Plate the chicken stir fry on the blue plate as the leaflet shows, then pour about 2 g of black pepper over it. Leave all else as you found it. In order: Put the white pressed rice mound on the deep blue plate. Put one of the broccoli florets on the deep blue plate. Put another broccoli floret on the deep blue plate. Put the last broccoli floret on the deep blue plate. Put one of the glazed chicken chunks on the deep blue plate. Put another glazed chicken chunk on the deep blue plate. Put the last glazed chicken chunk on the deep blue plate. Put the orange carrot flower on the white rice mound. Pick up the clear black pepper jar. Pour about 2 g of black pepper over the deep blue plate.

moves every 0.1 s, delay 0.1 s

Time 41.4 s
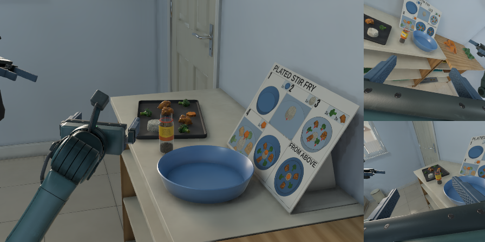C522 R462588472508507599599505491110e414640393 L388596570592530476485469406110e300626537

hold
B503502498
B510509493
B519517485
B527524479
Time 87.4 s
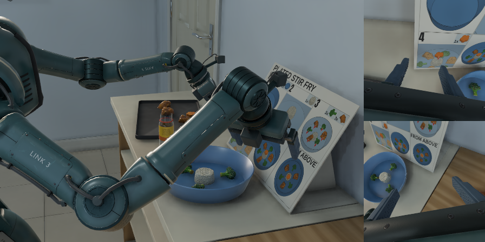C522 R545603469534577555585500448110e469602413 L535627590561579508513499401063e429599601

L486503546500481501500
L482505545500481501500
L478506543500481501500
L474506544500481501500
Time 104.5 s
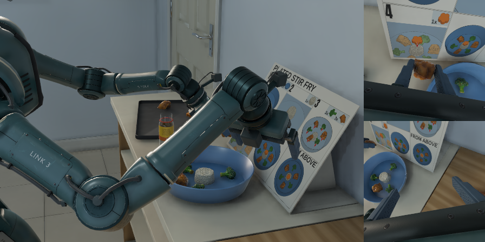C522 R545603469534577555585500448110e469602413 L534635560565576505506500400042e433606589

L497499440499511500500
L494500441499511500500
L491501441500512500500
L489505443500511500500
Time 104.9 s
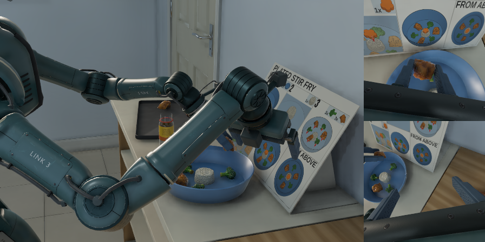C522 R545603469534577555585500448110e469602413 L533635534564576493490500401042e438607579

L490517454500509500500
L492529466500506500500
L496535481500504500500
L499533492
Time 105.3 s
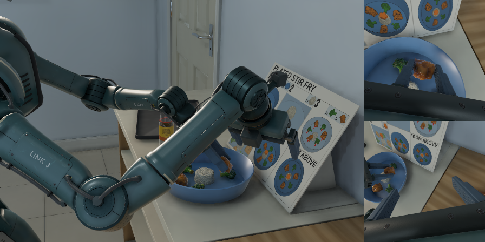C522 R545603469534577555585500448110e469602413 L529644517563576486478500402042e437611572

L500526499
L499517500499500500513
L500508501
hold
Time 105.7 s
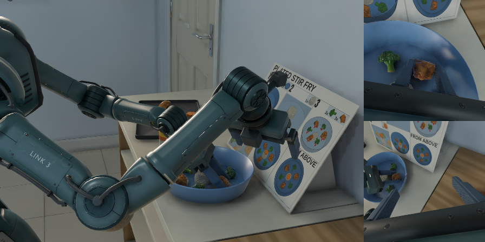C522 R545603469534577555585500448110e469602413 L529653516563576485477500403051e436614571

hold
hold
hold
L496489501500498500500
L492478503500495500500
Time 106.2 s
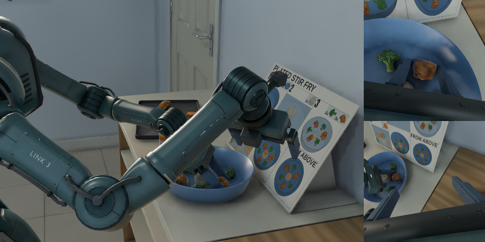C522 R545603469533577555585500448110e469602413 L528652516563576486478500402055e436614571

L487466506500493500500e506486514
L484460511501492501504e506482518
L483460524501490501500e502485522
L483467537500489502500
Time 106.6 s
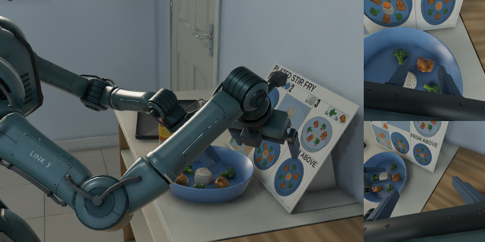C522 R545603469533577555585500448110e469602413 L521635523564577495492500400059e437608578

L485475548500489502500
L486481554500489501500
L486485556500489501500
L486487556500490501500
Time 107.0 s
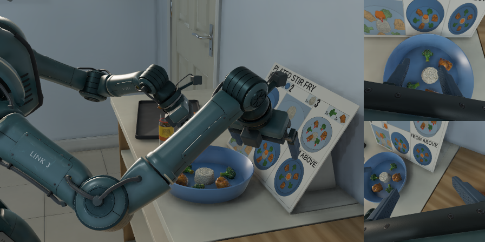C522 R545603469533577555585500448110e469602413 L515627545563577505508500400059e431606592

L486489556500490501500
L486491557500489501500
L486492556500489502500
L486493557500489502500
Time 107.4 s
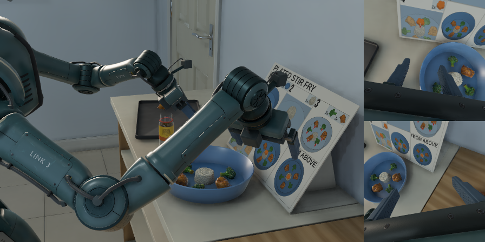C522 R545603469533577555585500448110e469602413 L510623566561578513521500402059e422604605

L485496556500489501500
L485498557500489501500
L485499556500489501500
L486500557500489501500
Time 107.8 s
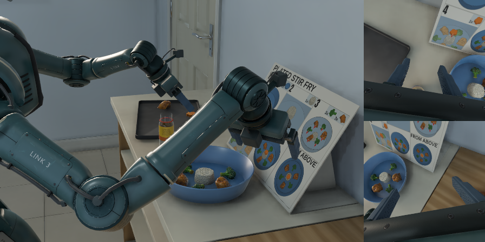C522 R545603469533577555585500448110e469602413 L503622590557579522536500407059e412602615

L486503557500489501500
L485505556500489501500
L485506556500489501500
L485508556499489501500
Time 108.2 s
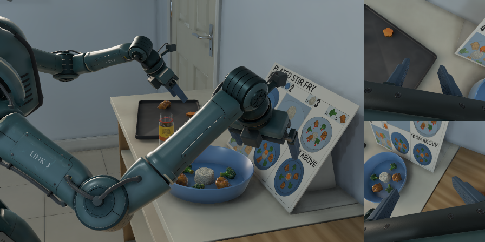C522 R545603469533577555585500448110e469602413 L497623614552580531551500414059e401599621

L485510555499489500500
L485511556500489500500
L486512555500489501500
L486514554500489501500
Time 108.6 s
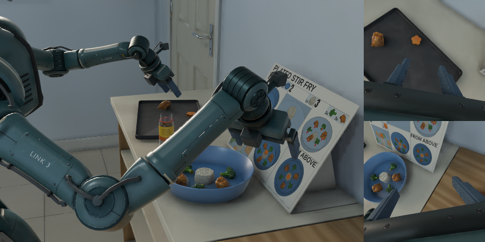C522 R545603469534577555585500448110e469602413 L490628640545581538565500424059e392597625

L485516554500489501500
L485517553499490500500
L486518551499490500500
L487518548500490500500
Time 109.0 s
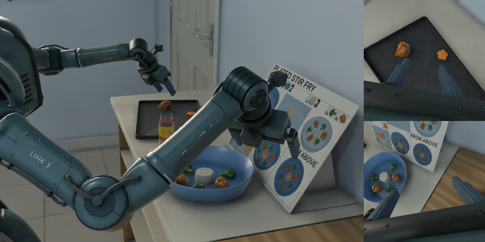C522 R545603469534577555585500448110e469602413 L484635659539581543575500433059e389597626

L490514538500492501500
L493510527500495501500
L497505513
hold
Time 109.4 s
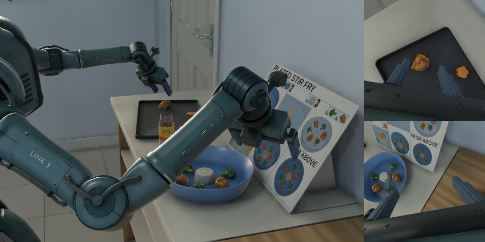C522 R545603469534577555585500448110e469602413 L480640671535582546580500440059e390597626

hold
hold
hold
L502510502
L503520505
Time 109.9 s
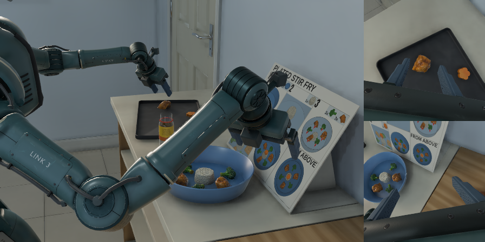C522 R545603469534577555585500448110e469602413 L481642672535582546580500439059e390598626

L505528506
L505528507
L504523505
L503516504
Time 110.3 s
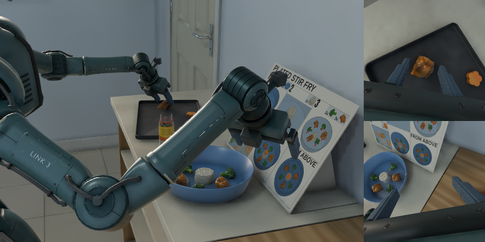C522 R545603469534577555585500448110e469602413 L482652674535582546580500439059e393601623

hold
hold
L500500500
L500500500500499499493
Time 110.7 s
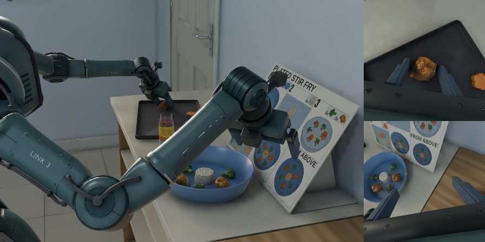C522 R545603469534577555585500448110e469602413 L483654675535582546580500440058e394602623

hold
L500500500500500500493
hold
L500500500500500500493
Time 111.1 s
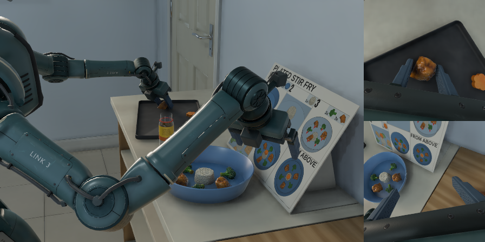C522 R545603469534577555585500448110e469602413 L483654675535582546580500440047e394602623

hold
L500500500500500500493
hold
L500501500500500500493
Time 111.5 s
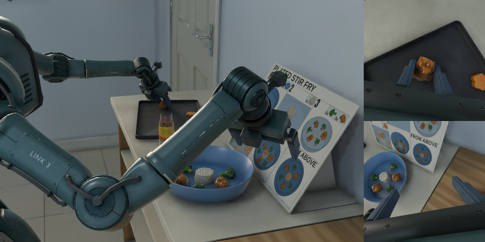C522 R545603469534577555585500448110e469602413 L483654675535582546580500440036e394602623

hold
L500499500
L501492500
L501483500500500500493
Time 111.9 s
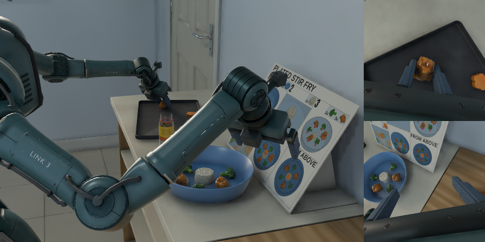C522 R545603469533577555585500448110e469602413 L483653675535582546580500440033e394602623

L500470500500500500504
L499462500
L499465501
L500475500
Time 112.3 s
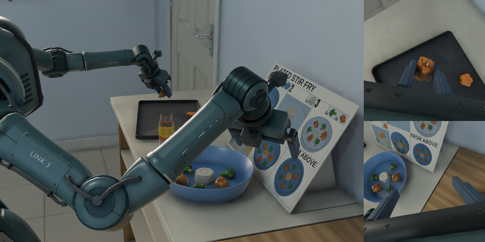C522 R545603469534577555585500448110e469602413 L483639675535582546580500440033e393597625

L500487500
hold
hold
hold
L507500492500503500500
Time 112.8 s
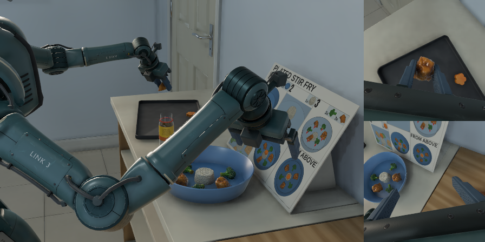C522 R545603469534577555585500448110e469602413 L483636675535582546580500440033e393596625

L515500482500506500500
L524499470501509500500
L529499461501511500500
L531500455500513500500
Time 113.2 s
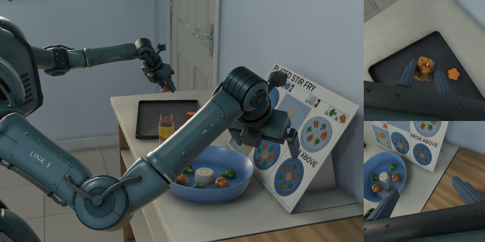C522 R545603469534577555585500448110e469602413 L490636666539581543574500432033e397597624

L531500454500514500500
L530499452500514500500
L528499451500514500500
L526500450500514500500
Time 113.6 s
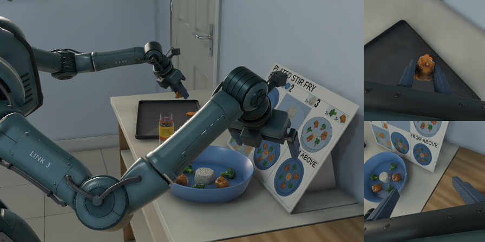C522 R545603469534577555585500448110e469602413 L503636646547582534559500419033e405600620

L524499449500514499500
L522499447499514499500
L520500447500514500500
L518500447500514500500
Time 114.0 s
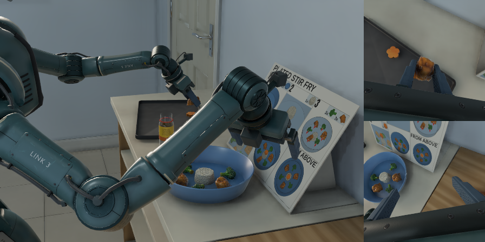C522 R545603469534577555585500448110e469602413 L513636624553581524541500409033e411602615

L516500446500514500500
L513499446500514500500
L511499445500515500500
L509499444500515500500
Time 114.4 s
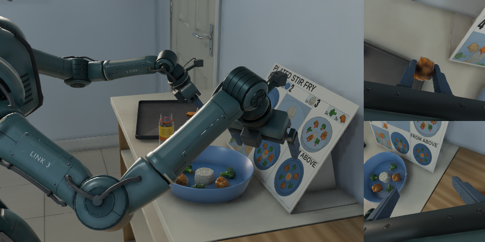C522 R545603469534577555585500448110e469602413 L520636599557581511519500402033e417603610

L507500444500514500500
L505500444500514500500
L503500444499514500500
L501500444499514500500
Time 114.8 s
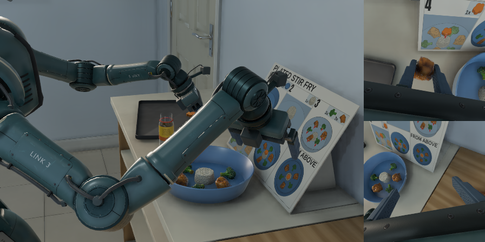C522 R545603469534577555585500448110e469602413 L523636575558581499498500400033e423605604

L499500443500513500500
L497502445500513500500
L496506446500513500500
L497517457500510500500
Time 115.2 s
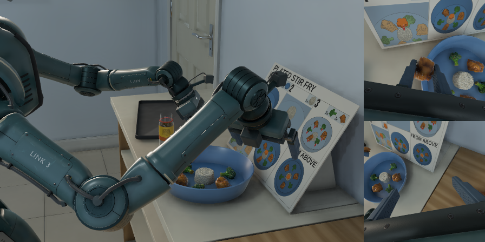C522 R545603469534577555585500448110e469602413 L522636555557582489482500402033e428606596

L497529468500507500500
L498534484500504500500
L500529495
L500522499
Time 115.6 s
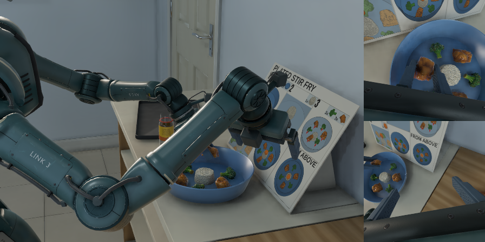C522 R545603469534577555585500448110e469602413 L521648543556582484473500404033e428611592

L500516500500500500513
L500508500
hold
L500500500
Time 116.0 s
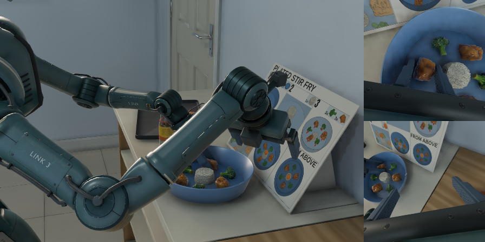C522 R545603469534577555585500448110e469602413 L521653543556582484473500404046e427613591

hold
hold
hold
L497489502500499500500
L493478503500497499500
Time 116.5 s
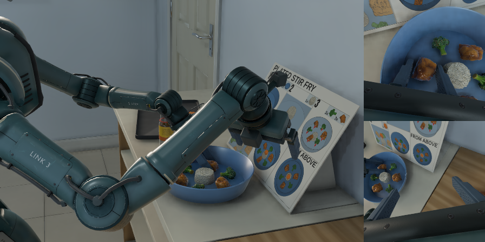C522 R545603469533577555585500448110e469602413 L521652543556582485473500404046e427613591

L491465507499494499500
L491461513499493499504
L499463529500492499500
L507473543500491499500
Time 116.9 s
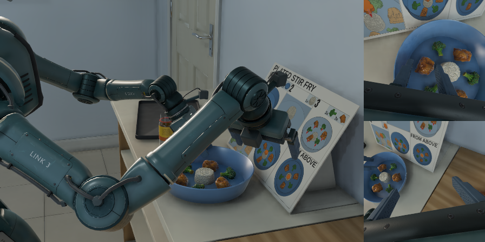C522 R545603469534577555585500448110e469602413 L518638547558580488481500402050e426608597

L512482552500491499500
L514488554500492499500
L513491555500492499500
L510493556500492499500
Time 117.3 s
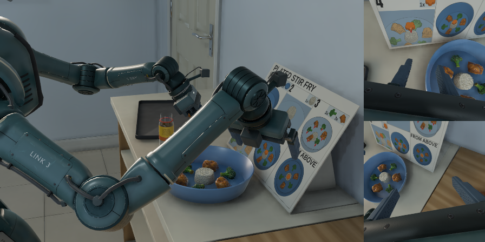C522 R545603469534577555585500448110e469602413 L523631569560580496493500400050e424604604

L507495557500491498500
L503497557500491498500
L500499558500491499500
L496501557500491499500
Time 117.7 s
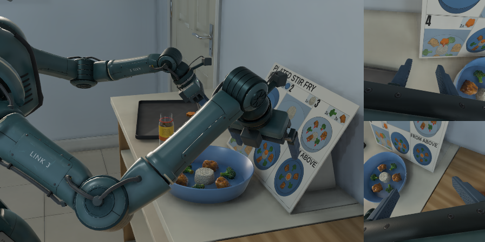C522 R545603469534577555585500448110e469602413 L525629593562578503506500400050e419601609

L493503557501490498500
L489506556501490498500
L486508555500491499500
L482509554500491499500
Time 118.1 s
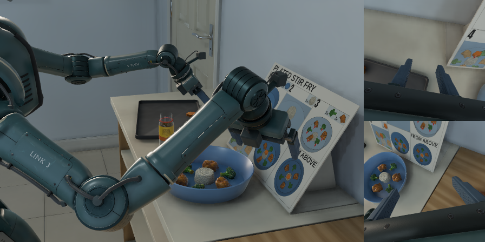C522 R545603469534577555585500448110e469602413 L520631620562577513521500402050e412600615

L479512552500491499500
L476513551501491499500
L474514547501492499500
L474515544500492499500
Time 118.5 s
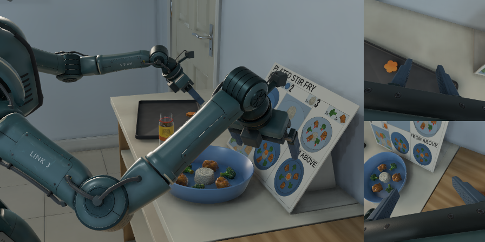C522 R545603469533577555585500448110e469602413 L512636639561576521532500405050e403600620

L479513533500494499500
L485509523500496499500
L492504512
hold
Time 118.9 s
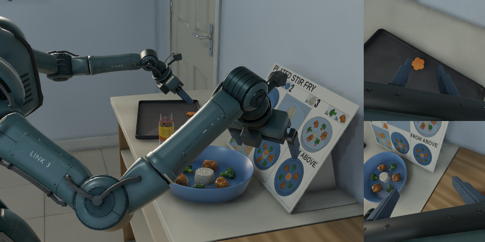C522 R545603469533577555585500448110e469602413 L504640651561575525539500408050e397601622

hold
hold
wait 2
L500499499
hold
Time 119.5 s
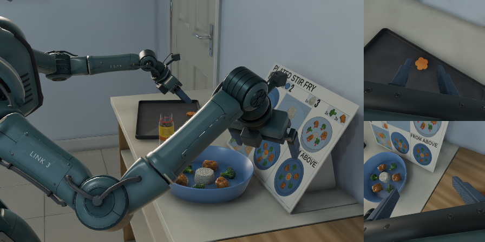C522 R545603469534577555585500448110e469602413 L503640651561575525539500408050e397600622

hold
hold
L504510502
L508520504
L510527505
